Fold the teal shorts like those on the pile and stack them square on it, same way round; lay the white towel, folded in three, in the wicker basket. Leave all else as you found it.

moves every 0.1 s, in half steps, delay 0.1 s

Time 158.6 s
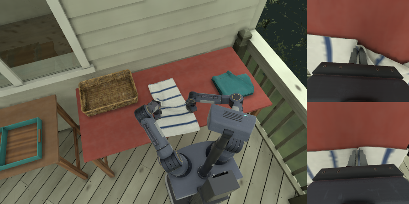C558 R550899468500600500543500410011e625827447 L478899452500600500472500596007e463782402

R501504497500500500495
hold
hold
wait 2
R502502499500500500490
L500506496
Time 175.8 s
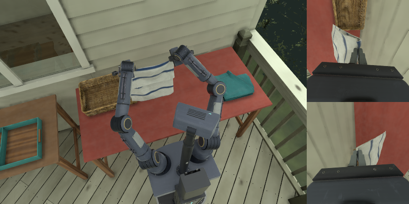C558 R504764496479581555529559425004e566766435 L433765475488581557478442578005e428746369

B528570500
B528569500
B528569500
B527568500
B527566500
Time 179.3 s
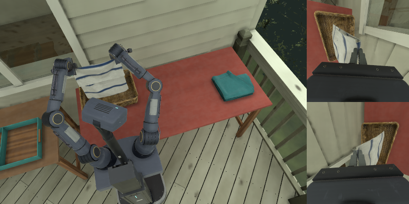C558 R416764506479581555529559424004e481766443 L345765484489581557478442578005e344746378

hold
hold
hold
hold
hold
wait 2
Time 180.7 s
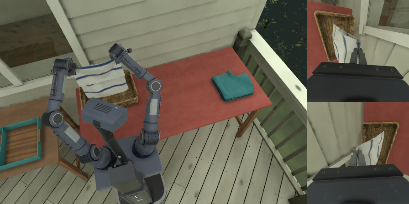C558 R416765506479581555529559424004e481766443 L345765484489581557478442578005e344746378

R502520490 L500520491
R501526488 L500526491
R501534488 L499534489
R501538488 L498538488502498499500
R501542488500498500500e523520510 L498540488
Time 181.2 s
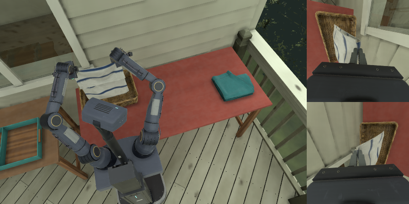C558 R416772504479581555529559425004e486767443 L344772483488581558478441578005e342745374

R498542488 L500542487
R498542488 L499542489
R500542487 L501542488
R501542488 L499542489
R500542491 L499540489
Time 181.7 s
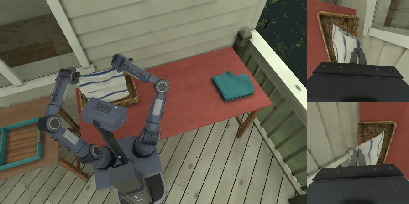C558 R415783501479581555530559425004e492771445 L344783480488581558477441578005e341744369

R496538497e510520511 L496538497
R496536505501500502500e506524515 L496536505503500501500
R493534517503500501500 L493536517
R491532527 L491532527503500501500
R489528531505500502500 L489528531503500501500
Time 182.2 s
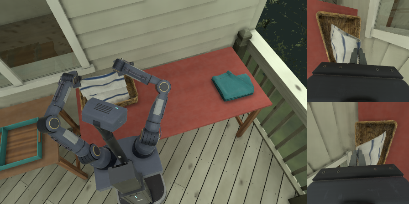C558 R414793503479581555530559425004e495776447 L343793482488580559477440577005e340744369

R489526531 L489526531504500500500
R492524531505500502500 L491524530505500502500
R490524532 L490524532
R490524532505500502500e489524517 L490522532505500502500
R490524532 L490524532
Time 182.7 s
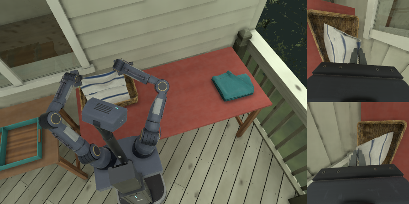C558 R411800512478579557529561427004e493780450 L340800491488579561478438576005e339747376

R491524530505500502500 L491524530505500502500
R491526530 L491526530
R492526529505500502500 L491526527505500502500
R491526530 L491528530
R492528529505500502500 L491528530
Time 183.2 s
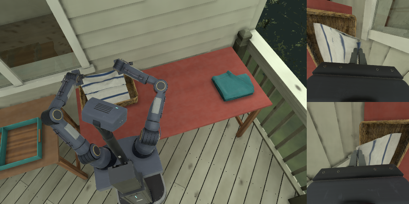C558 R409808521477577560528564429004e490786454 L337808500487576564478435573005e338751385

R491530530 L491528530503500501500
R492528529504500503500e489528514 L491528527505500502500
R491528527504500503500 L491528527505500502500
R491528527505500502500 L492530529505500502500
R491528527 L491528527
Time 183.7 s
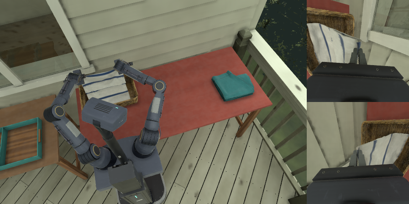C558 R406816529476575562528567431004e488791457 L335816508486574566479433571005e337756392

R491528527504500500500 L491528527505500502500
R491530527 L490528528
R491528527504500503500 L491528527
R491530527504500503500 L491530527503500501500
R491528527e483528511 L491528527
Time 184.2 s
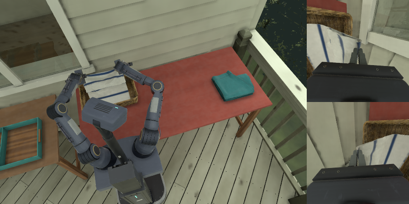C558 R404824537476573564527568432004e484796459 L333824516486573567480431570005e337761400

R491528527504500500500e480528510 L491528527504500500500
R491528527e480530510 L491528527
R493530526503500501500e481522507 L493530526504500503500
R491530527504500503500e481522507 L493528526504500503500
R493530526e481524507 L493530526
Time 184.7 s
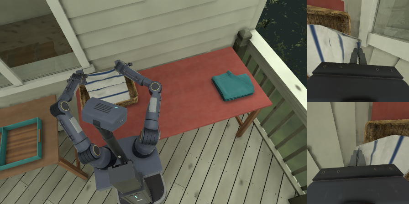C558 R402832544475572565527570434004e480802461 L331832523485571569480430568005e337768407

R492528524e479524507 L491530527503500501500
R492530524503500501500e479524507 L491530527503500501500
R492528524 L491528522
R494522519504500500500 L494520519504500500500
R496518513 L496518513
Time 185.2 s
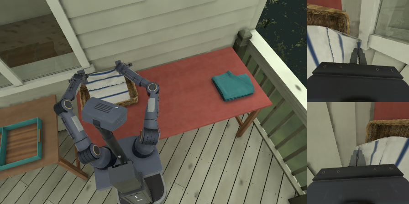C558 R400840551475570567527571435004e475807463 L329839530485570570480429567005e337776413

R497512508 L496512509
R500504504501500502500
hold
hold
hold
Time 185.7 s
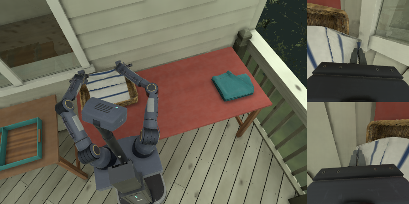C558 R400841552475570567527572435004e474808463 L328841532485569571480428567005e337778415

hold
hold
hold
R501496497
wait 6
R501504497 L501504497
R502510495 L502512495
R503520492500500500500 L504520491498498501500
R502524487497500499500 L504524487
R505528479496500497500 L508526480496500500500
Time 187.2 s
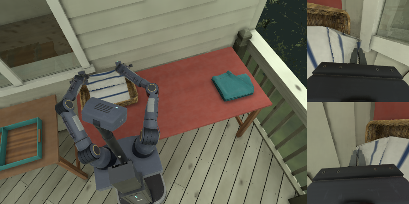C558 R400844552475570567527571435004e476809463 L329844531485570570480429567005e338778415

R509528473495500498500e513518502 L508528471493500499500
R510526468493500499500 L510524468492500497500
R513526464490500498500 L511524465492500497500
R511524465492500497500 L511526465492500497500
R511524465491500496500 L509526466490500498500
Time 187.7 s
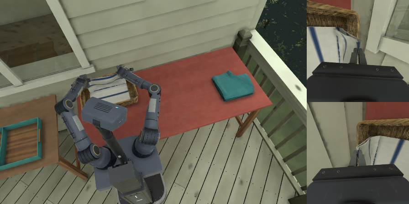C558 R402852545476575562528566431004e481812463 L331852524486574565479433571005e337775413

R509524466489500497500 L511526465489500497500
R509524466489500497500 L511526465489500497500
R512526467489500497500 L509526466489500497500
R510528468489500497500 L510526468489500497500
R510528468489500497500e503512501 L510526468489500497500
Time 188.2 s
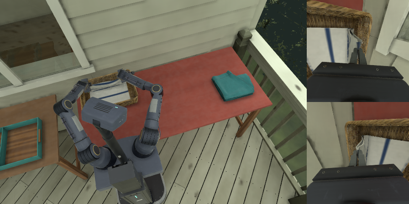C558 R404858537478580556529560426004e483812463 L333858516487580559478440577005e337774412

R510528468487500498500e503514501 L510528468489500497500
R509524470489500497500e503512501 L509526470489500497500
R508518476491500496500e503512501 L507520474489500497500
R505518479492500497500e498510501 L505518479492500497500e491506505
R503514485495500498500 L504514487495500498500e492510502
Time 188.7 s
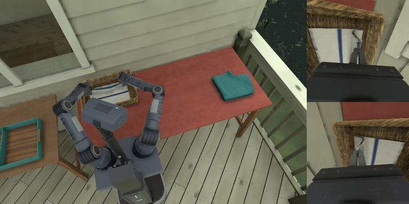C558 R406864530481585549531552421004e486814462 L335865509490585552476448582004e336774411

L503506492
hold
hold
L501498497
hold
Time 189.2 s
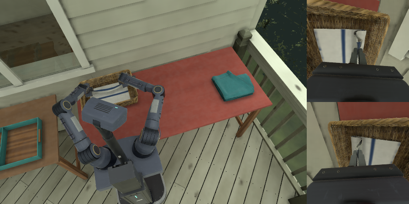C558 R406866529481586547531550420004e486815462 L335867508490586550476450583004e335775411

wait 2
R503502494497500499500 L502502495497500499500
R503508489495500498500 L503506489
R505514484492500497500 L505512484495500498500
R505518479492500497500 L507516478492500497500
R508520476490500498500 L507522474488498495500
R509524473487500498500 L508526471488498495500
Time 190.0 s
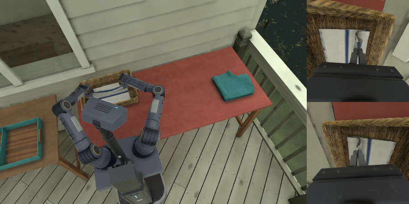C558 R408870525482589542532545417004e486816462 L336870504492589545474455585004e334776411

R510526472487500496500 L509526470487500496500
R508526471487500496500 L511526469487500498500
R508526471487500496500e502520499 L510526468487500496500
R509524470487500496500 L508526469488500495500
R509524473487500496500 L508524471488500495500
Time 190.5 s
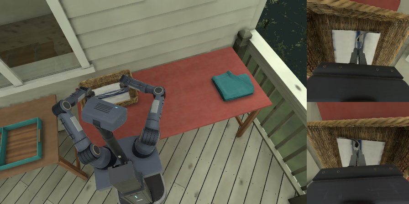C558 R410877518485594531533534412004e487819462 L338877497495594535473465590004e333777412

R508524471487498496500 L509524470487498496500
R509526470487498496500 L511524469487498496500
R509524470487500496500 L510524468487500496500
R509524470487500496500 L510524468487500496500
R509522470487500496500 L508524469487500496500
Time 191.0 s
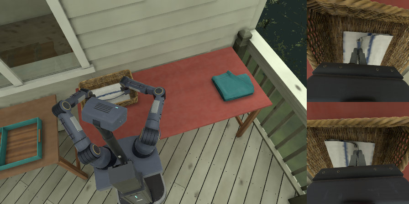C558 R411883512488597521535524409004e487821462 L341883490498597525471475593004e332779413

R510520472489498497500 L509520470489498497500
R508516476491498496500 L509516473492498497500
R505510479492500497500e500514500 L507510478492500497500
R502508483495500498500 L503508485e496510502
L502502490e497504504
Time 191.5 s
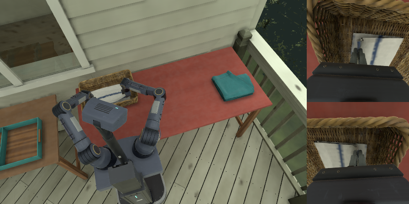C558 R413888506490599513536515408004e488823462 L342889484501599516470485594004e331782413

hold
hold
L500498500
L500498500
hold
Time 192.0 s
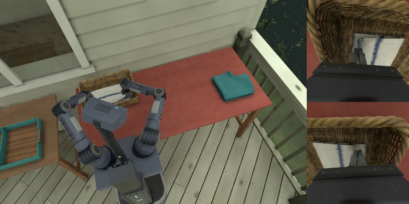C558 R413888506491599513536515408004e488823462 L342888483501599516470484594004e331781413

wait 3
R501496497500500500532 L501498497500500500532
L501496497
R501496497
R501496497e502506499 L501494497
R501494497e500508500 Le501502502
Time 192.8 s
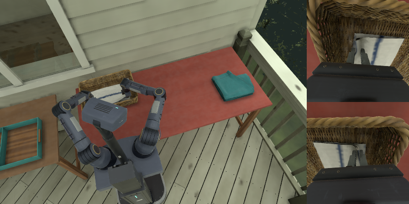C558 R413888506490599513536515408025e488823462 L343888483501599517470484594032e331782412

R501494497500498500500 L501494497
hold
R503502496500500500500
hold
R501498497
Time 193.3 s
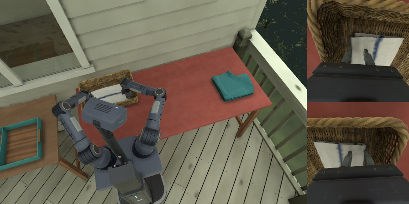C558 R413887505490599513536515408036e489823462 L343887483501599516470485594036e331781413

L501496497
R499488498 L501486497
R501474497 L501474497501500502500
R501456497503500501500 L501456497
R500444496 L500444496503500501500
R502430495505500502500e508468498 L499430494503500501500
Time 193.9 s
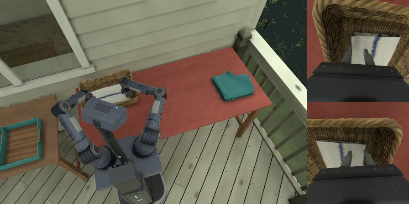C558 R414881505490599514536516408036e489818462 L343881483500599517470484594036e331776409

R504422491e510466497 L500424491504500503500e501460468
R510418488505502502500e514458493 L502418487505502502500
R514422484505502502500e516458492 L503422480505502502500
R518420479505500502500e526462489 L504420478505500502500
R521430476504500503500 L504428473505500502500
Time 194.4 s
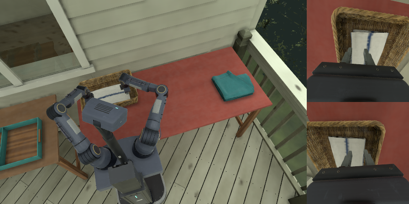C558 R415862503489598518535521409036e494808460 L343862480498598521471479593036e332764399

R514458484503500501500 L503456480
R505482493
hold
hold
R513472482503500501540 L501472479503500501540
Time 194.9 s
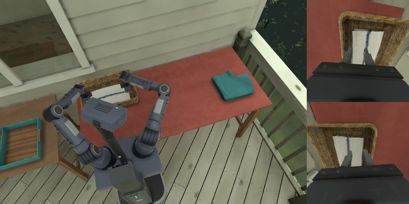C558 R418854500488597520535523409036e496805458 L343854478498597523471477593036e332761395

R527446466505502502540 L502444461504500500540
R538432456505502502540e543466475 L505430448505500502540
R538438456505500502540 L506438447505502502540
R538442456505500502540 L505444445505502502540
R539446453505500502540 L505446444505500502540
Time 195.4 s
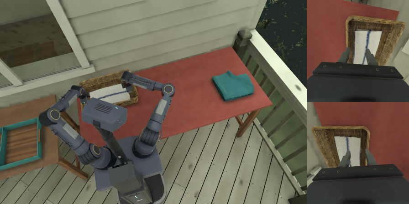C558 R425841492487596524534527410060e507796452 L344841468497596527472473592063e334751379

R537454454504502500540e541474470 L505454444504500503540
R534462457503500501528e534482474 L506462452504500503500
R525474467503500501500e526486477 L505474461503500501500
R518482475e519490484 L503482471
R509490486 L501490484
